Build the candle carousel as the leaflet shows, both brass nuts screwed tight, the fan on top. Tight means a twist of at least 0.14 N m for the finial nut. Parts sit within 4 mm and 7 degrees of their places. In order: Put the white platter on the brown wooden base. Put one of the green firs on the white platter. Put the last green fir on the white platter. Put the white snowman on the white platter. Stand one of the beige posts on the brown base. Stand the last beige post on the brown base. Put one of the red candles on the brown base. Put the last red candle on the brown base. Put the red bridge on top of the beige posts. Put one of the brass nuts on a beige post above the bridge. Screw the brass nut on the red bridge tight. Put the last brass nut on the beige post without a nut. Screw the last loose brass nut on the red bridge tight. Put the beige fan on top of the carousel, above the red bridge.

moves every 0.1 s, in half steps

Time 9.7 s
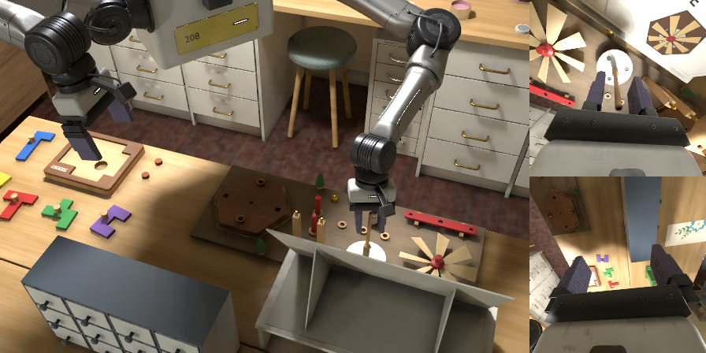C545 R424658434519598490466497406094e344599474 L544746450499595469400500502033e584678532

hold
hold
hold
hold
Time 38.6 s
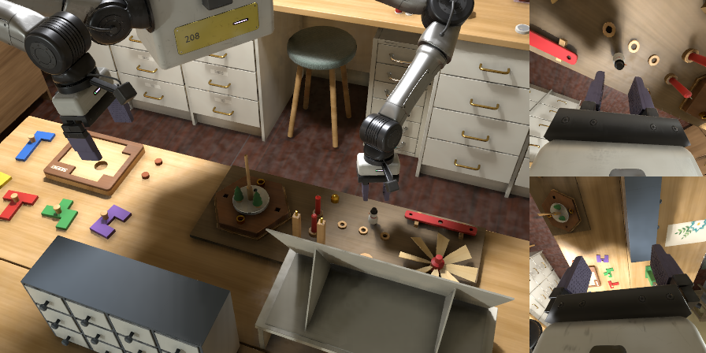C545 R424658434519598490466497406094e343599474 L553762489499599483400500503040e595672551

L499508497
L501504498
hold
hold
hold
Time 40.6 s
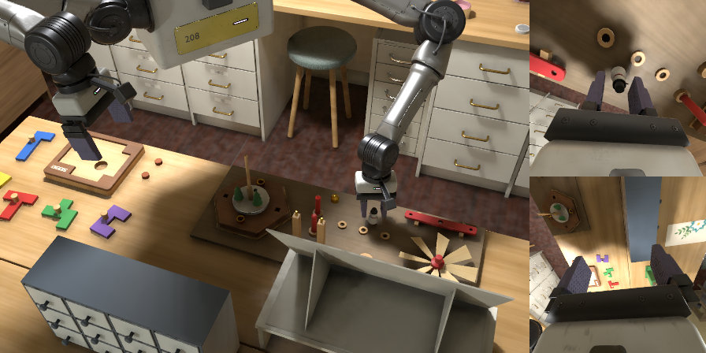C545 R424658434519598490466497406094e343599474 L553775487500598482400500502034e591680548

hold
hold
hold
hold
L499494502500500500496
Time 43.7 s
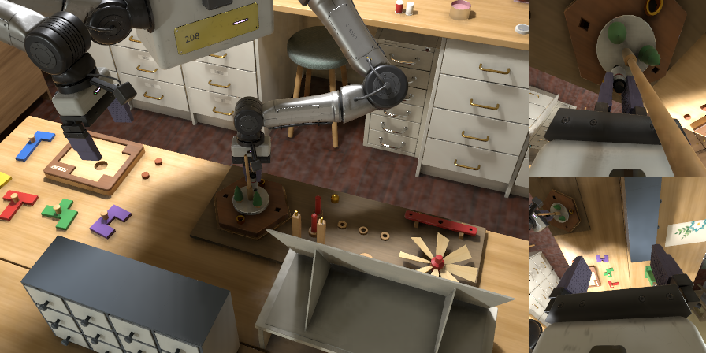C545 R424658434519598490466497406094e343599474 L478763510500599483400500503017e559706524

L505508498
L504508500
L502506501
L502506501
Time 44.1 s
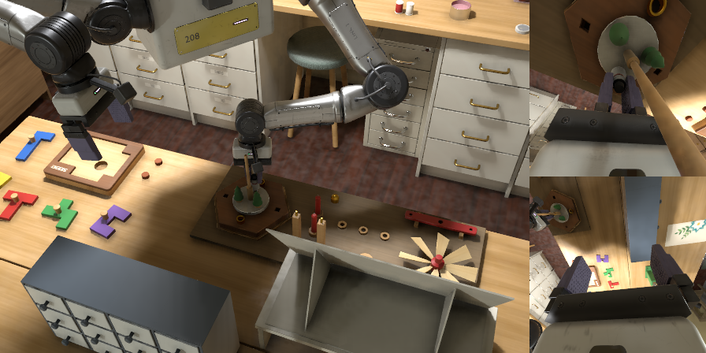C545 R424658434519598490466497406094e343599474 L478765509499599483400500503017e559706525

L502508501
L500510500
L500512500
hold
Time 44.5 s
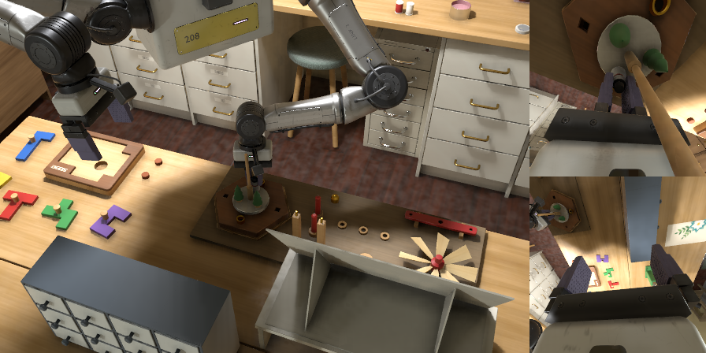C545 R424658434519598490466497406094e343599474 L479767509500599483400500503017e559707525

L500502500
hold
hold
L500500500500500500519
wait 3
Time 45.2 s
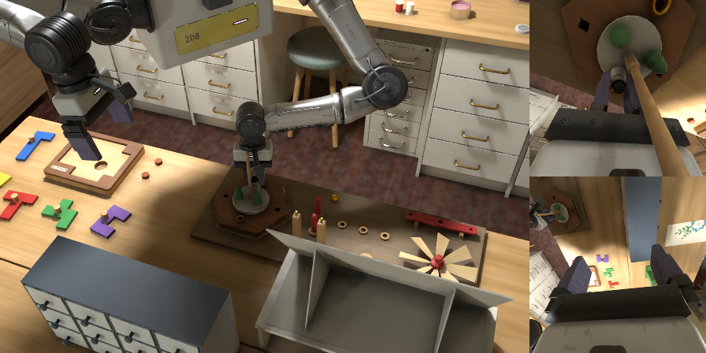C545 R424658434519598490466497406094e344599474 L479767509500599483400500503029e559707525

hold
hold
L499486502
L502462505500502500500
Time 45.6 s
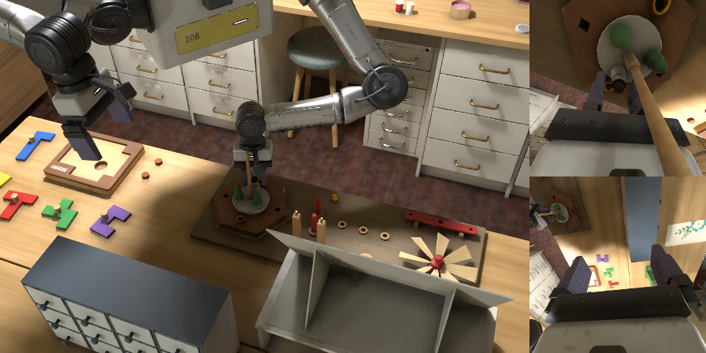C545 R424658434519598490466497406094e344599474 L478766510500599483400500503036e559707525

L517444500500506500500
L538444491498514499500e544448491
L557452474497520501500e558432498
L570458456495522502500e567424508
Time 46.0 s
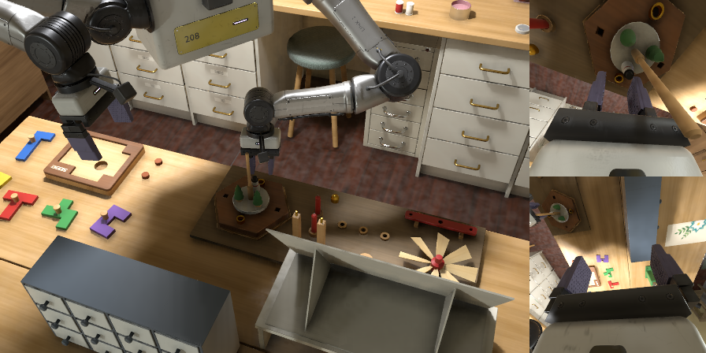C545 R424658434519598490466497406094e343598474 L484756509498598482401500510036e567697524

L568462438495520502500e561424508
L560466420497516501500
L549470409497514501500
L543474403497512501500
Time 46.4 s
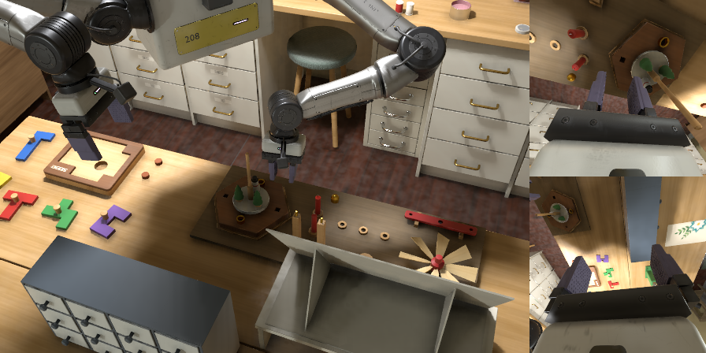C545 R424658434519598490466497406094e343599474 L498747492494598480403499525036e577682525

L539480403498512499500e505452481
L534484399497512501500e497458475
L524494409496512500500
L509508424496512500500
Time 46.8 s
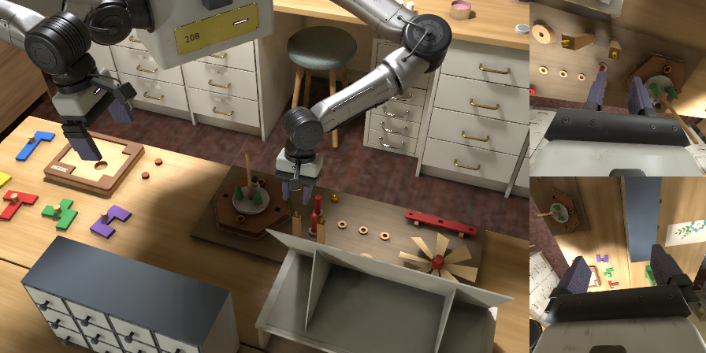C545 R424658434519598490466497406094e344599474 L505744471492597478406499533036e577674520

L498516448497510501500
L495520473498504499500
L497518490
L498512499
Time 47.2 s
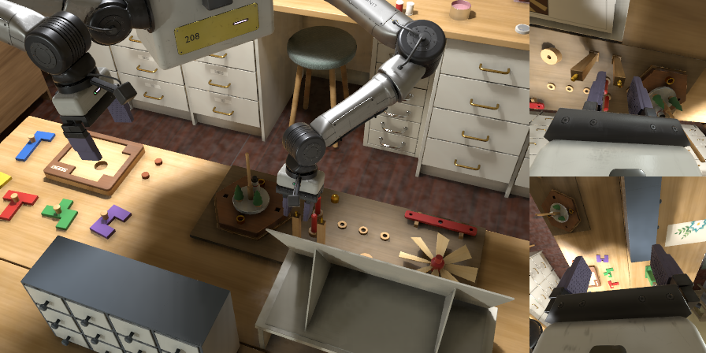C545 R424658434519598490466497406094e344599474 L505748464491597478407500537036e573676517

L500506500
hold
L500502500
hold
hold
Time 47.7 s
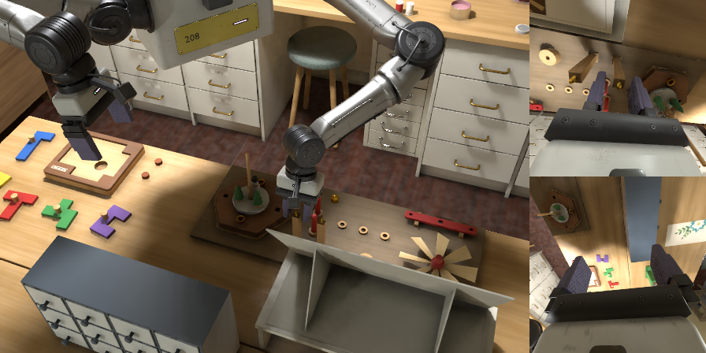C545 R424658434519598490466497406094e343599474 L505749464491597477407500537036e573677517

hold
L497524492
L494544487
L493544489
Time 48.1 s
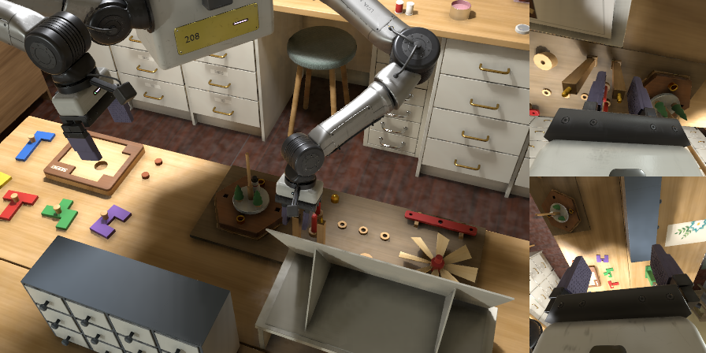C545 R424658434519598490466497406094e344599474 L504755462491597478407500537036e571680517

L496528494
L499514497
hold
hold
hold
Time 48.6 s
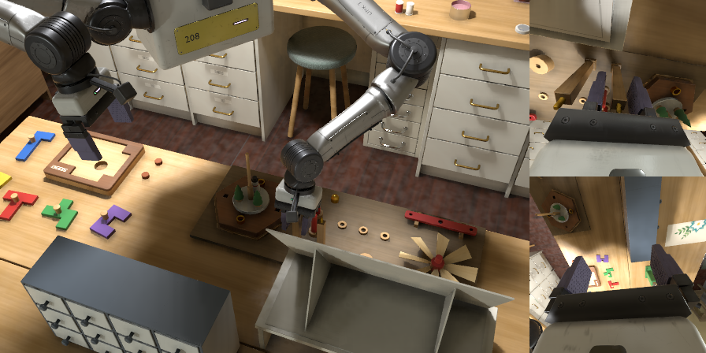C545 R424658434519598490466497406094e344599474 L504757462491597477407500537036e570682516

L500500500500498500474
hold
hold
hold
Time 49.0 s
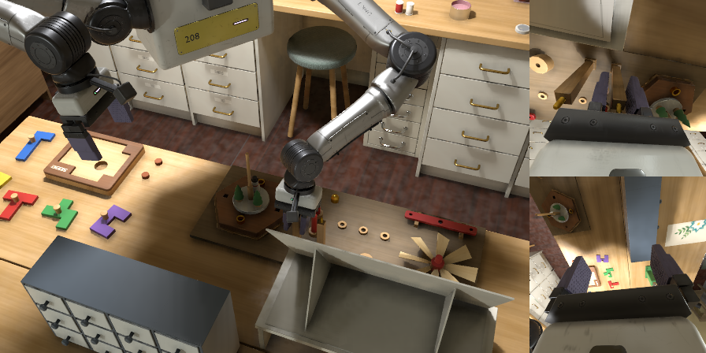C545 R424658434519598490466497406094e343599474 L504757462491597477407500536024e570682516

hold
hold
hold
hold
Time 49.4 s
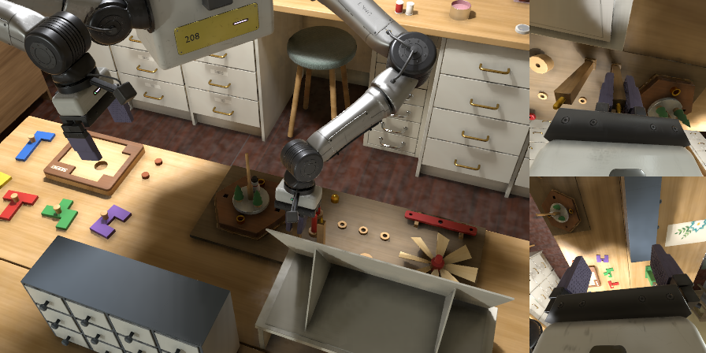C545 R424658434519598490466497406094e343599474 L504757462491597477407500536016e570682516

L500496500500500500494
L500478500e506480496
L501456498
L501448498
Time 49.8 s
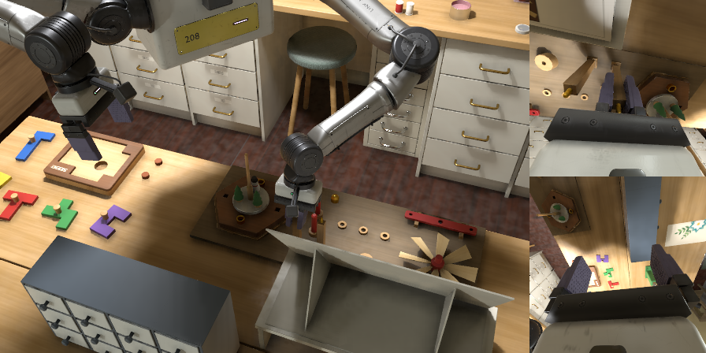C545 R424658434519598490466497406094e343599474 L504751462491597477407500536016e571679516

L497452501
L485460511
L468468522
L442480540
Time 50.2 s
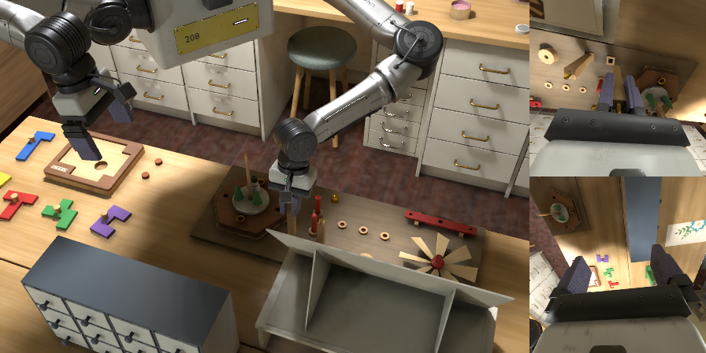C545 R424658434519598490466497406094e343599474 L499743465491597477407500536016e572675515

L423490552e469510475
L414494559
L412492559
L412486559502502501500
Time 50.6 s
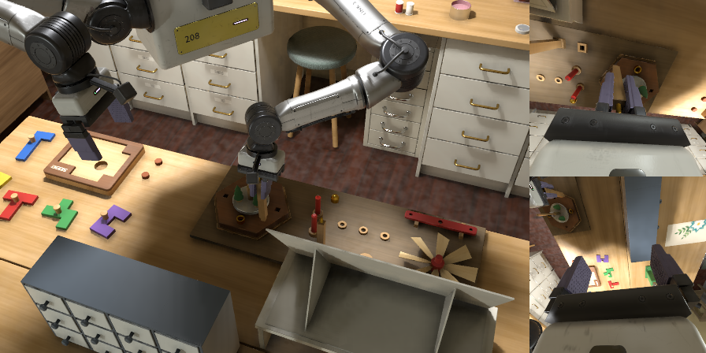C545 R424658434519598490466497406094e344599474 L481742477491597477407500536016e564679510

L411480554
L413480555e436518465
L415486560e431520468
L430492568e440524477
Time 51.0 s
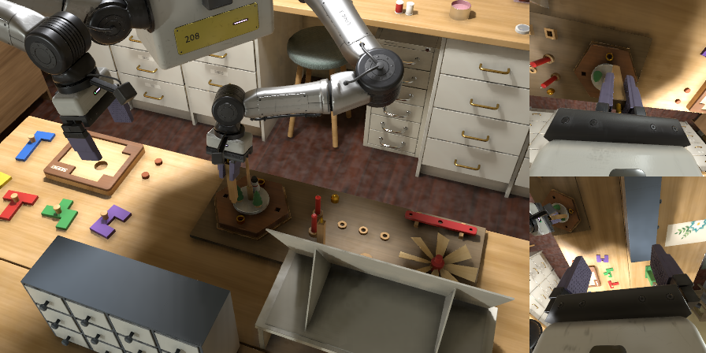C545 R424658434519598490466497406094e344599474 L463738490491597478407500537016e550683503

L447500572e451528488
L471510577e470534501
L486520576e482534508
L497522548
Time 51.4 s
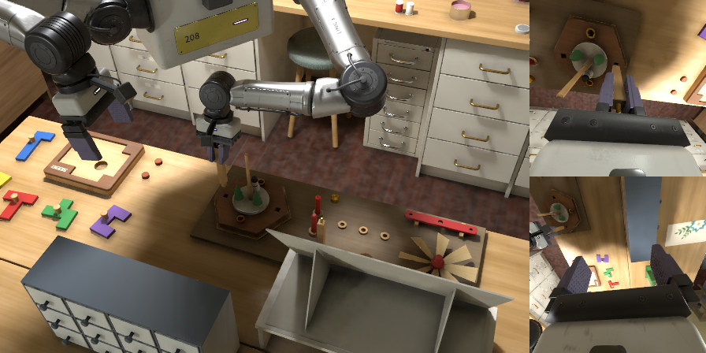C545 R424658434519598490466497406094e344599474 L458741505491597478407500537016e543690502

L500520517
L500516500
L500510500
hold
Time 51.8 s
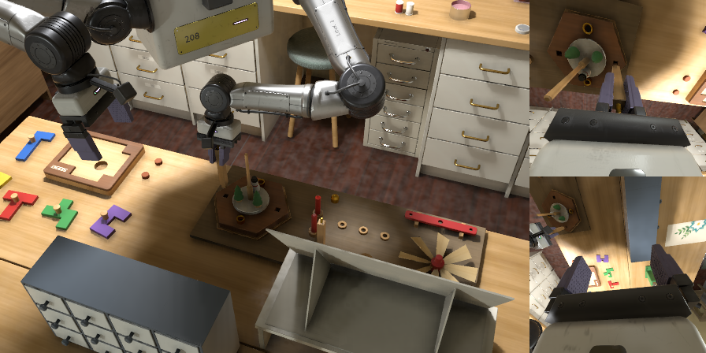C545 R424658434519598490466497406094e344599474 L458743506491597478407500537016e542692503

hold
L500500500
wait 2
L500522500498502499500
L498542499497504501500
L497540501
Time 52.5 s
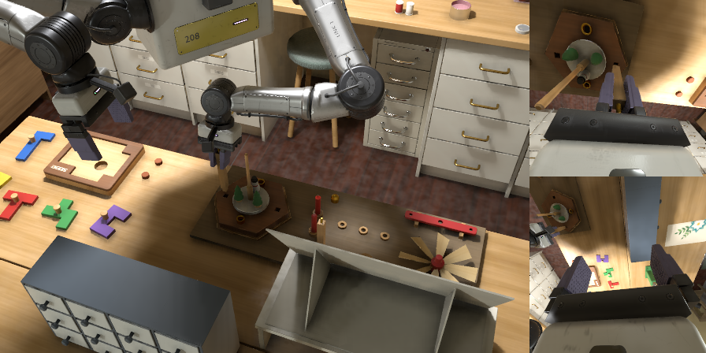C545 R424658434519598490466497406094e344599474 L458748506491597477408500538016e542694504

L500522500
L500512500
L501508498
L500506500
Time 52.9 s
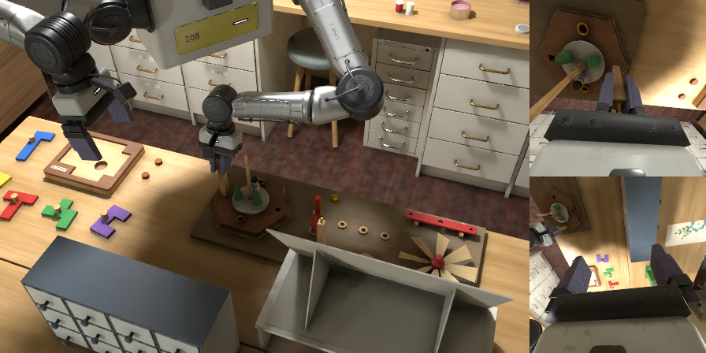C545 R424658434519598490466497406094e344599474 L458751506490597477408500539016e542696506

L500508500
L500510500
L500514500
L500516500
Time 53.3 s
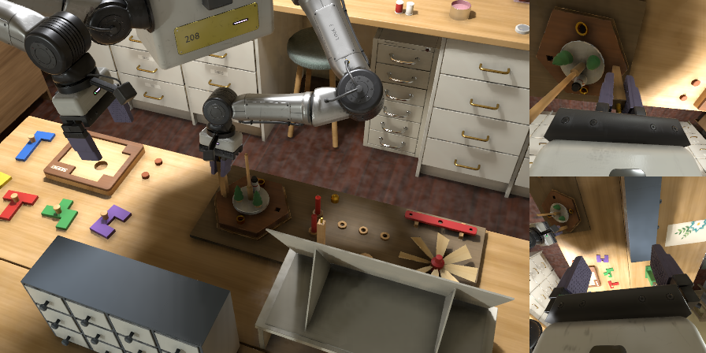C545 R424658434519598490466497406094e344599474 L458753506490597477408500539016e542697506

L500514500
L500508500
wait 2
L500504500500500500520
hold
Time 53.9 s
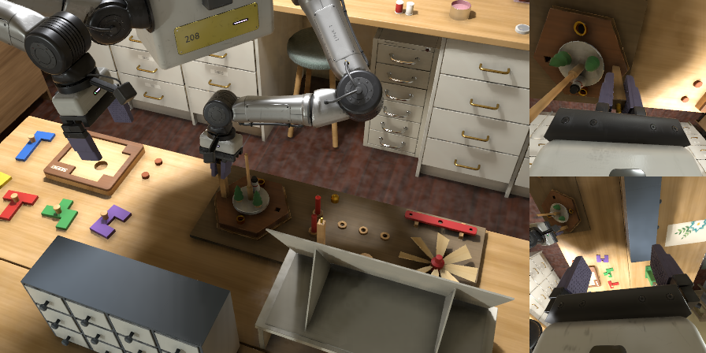C545 R424658434519598490466497406094e343599474 L458755506490597477408500539016e542698507

hold
hold
hold
hold
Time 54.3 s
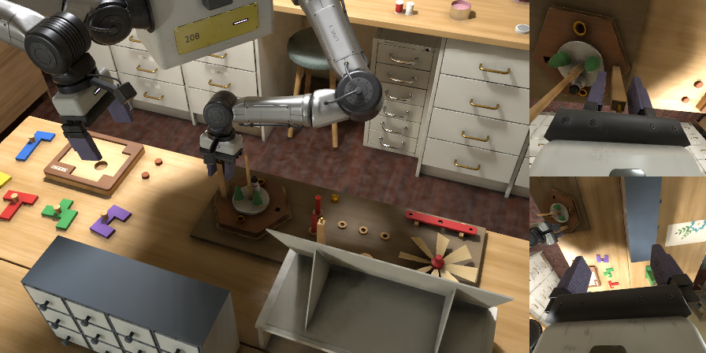C545 R424658434519598490466497406094e344599474 L458756506490597477408500538036e542698507

L501486503
L505462508e504480489
L503448503e502472484
L494452487
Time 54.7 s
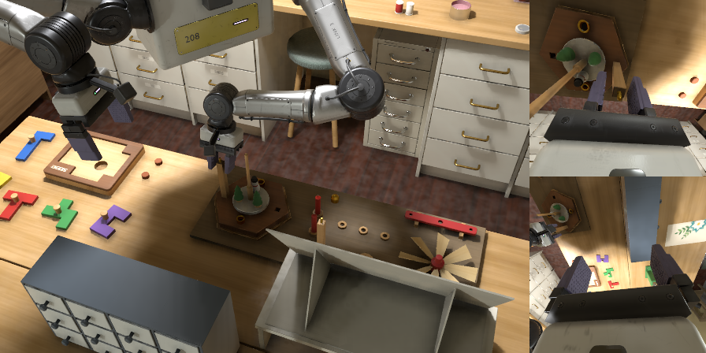C545 R424658434519598490466497406094e343599474 L458749507490597477408500538036e543695505

L490460469
L497462456
L517466444
L544472435
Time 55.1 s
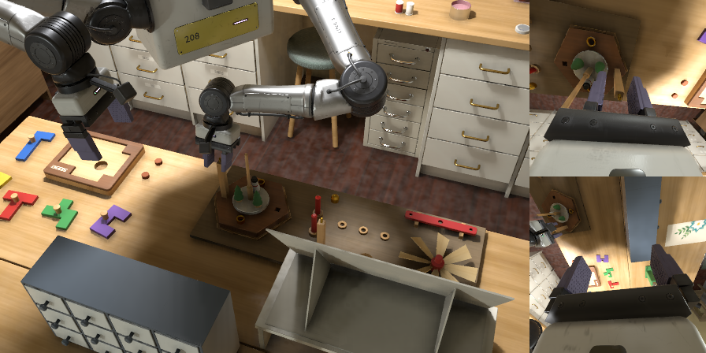C545 R424658434519598490466497406094e343599474 L458741498490597477408500539036e544688502

L570480432e568452513
L588486437497500501500e581450524
L594492443
L599496447496498500500
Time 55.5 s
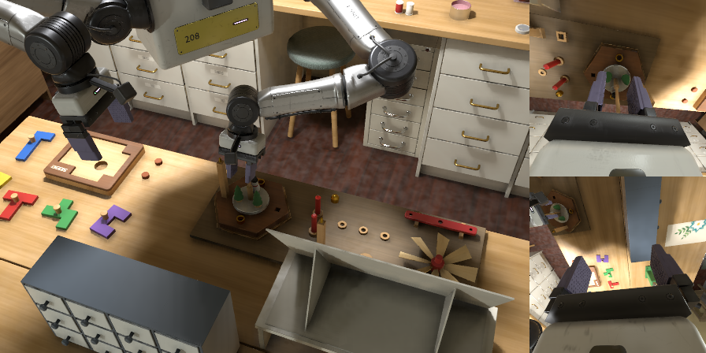C545 R424658434519598490466497406094e343599474 L475738485490597476408500539036e559679507

L598498449
L600498450497500501500
L600500450497500501500e561468547
L600502450496498500500e552468543
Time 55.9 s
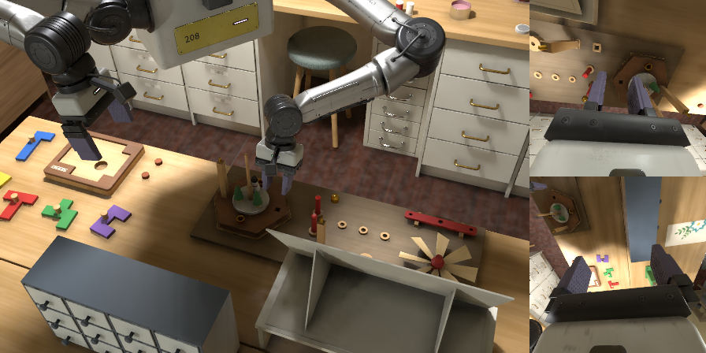C545 R424658434519598490466497406094e343599474 L496737474489596474407500538036e574672516

L596508449496498500500
L594516448
L578530450497500501500
L552540458
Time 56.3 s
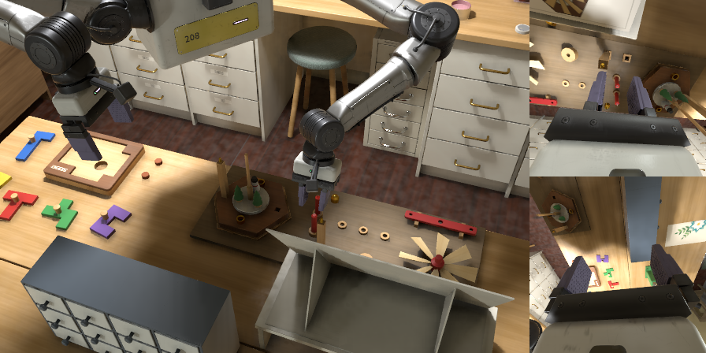C545 R424658434519598490466497406094e343599474 L515741463489595472407500537036e581670524

L526542471497500501500
L509534482
L501522492
L497512497
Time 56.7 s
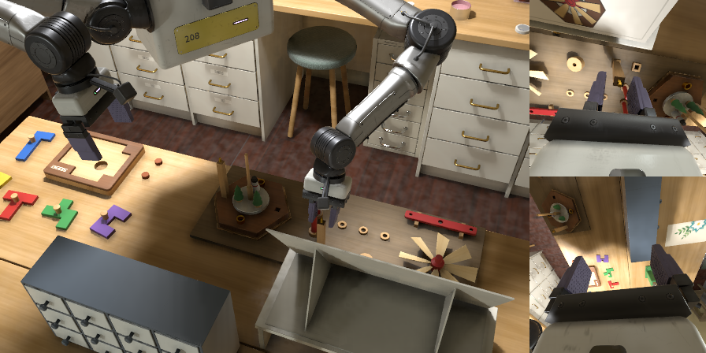C545 R424658434519598490466497406094e344598474 L519748459488595471407500537036e580674524

L498506499e498496495
hold
L501500498
hold
hold
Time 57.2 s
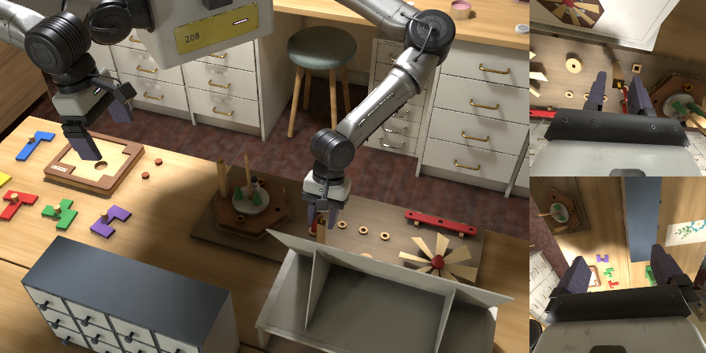C545 R424658434519598490466497406094e344599474 L518749458488595471407500537036e579673523

hold
L498524493
L496544488502498501500
L493544489
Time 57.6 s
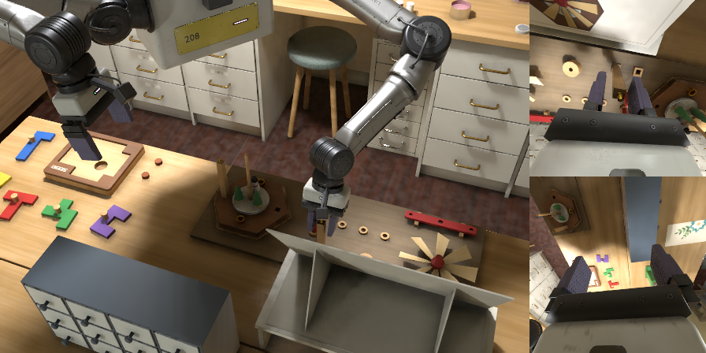C545 R424658434519598490466497406094e344599474 L518755457488595472407499537036e578676522

L497526492
L500512496
hold
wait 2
L500500500501500498474
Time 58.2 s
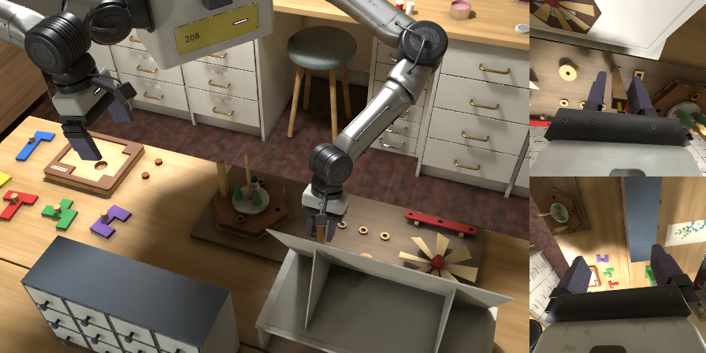C545 R424658434519598490466497406094e344599474 L518757456488595471407500537036e576679521

hold
L500500500
hold
hold
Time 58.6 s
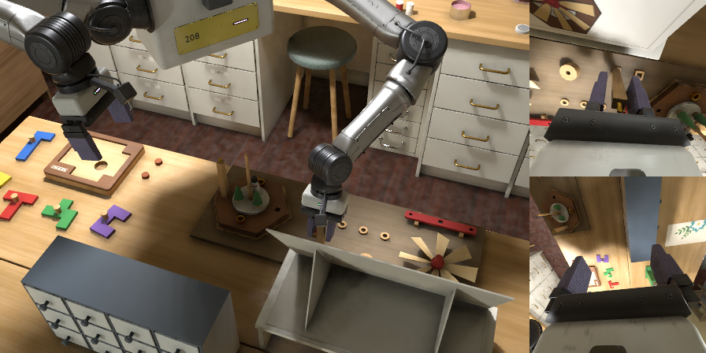C545 R424658434519598490466497406094e344599474 L518757456489595472407500537028e576678521

hold
hold
hold
L500488500
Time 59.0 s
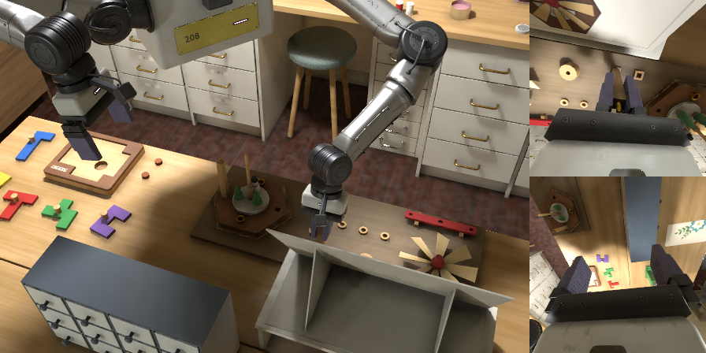C545 R424658434519598490466497406094e343599474 L518757456489595472407500537016e576678521

L500468500500500500494
L502452501
L500450500
L495454507
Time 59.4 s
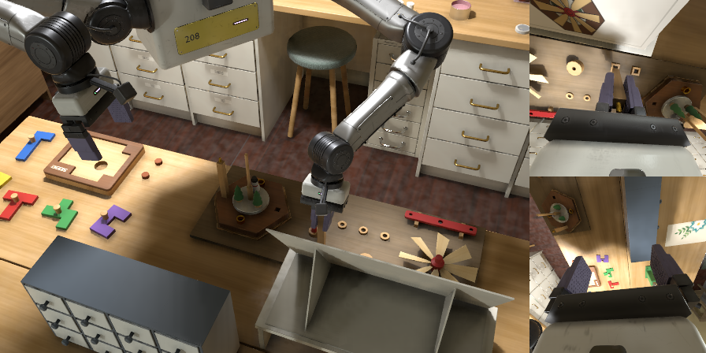C545 R424658434519598490466497406094e343599474 L518748456489595472407500537016e578674521

L484460520e510474502
L470466540e509482504
L456474560e508494507
L446480576500500500500e504502506
